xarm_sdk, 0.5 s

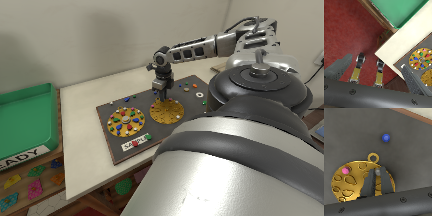R 330 -514 811, 0 0 -100, 0 -100 0, 12. L 462 -12 1089, 0 0 -100, 0 -100 0, 110. Base. Head -60 45. Camera 81 -70 1253, 35 -61 -71, -87 -50 0
right.set_servo_cartesian([330.0, -513.7, 811.1, 179.9, 0.1, 0.1])
right.set_gripper_position(93)
left.set_servo_cartesian([462.4, -12.5, 1089.0, -180.0, 0.0, 0.0])
left.set_gripper_position(850)
base.move(0.0, 0.0, 0.0)
head.move(-60.0, 45.1)

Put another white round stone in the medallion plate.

right.set_servo_cartesian([330.5, -514.0, 809.0, 179.9, 0.0, 0.0])
right.set_gripper_position(209)
head.move(-59.9, 45.1)
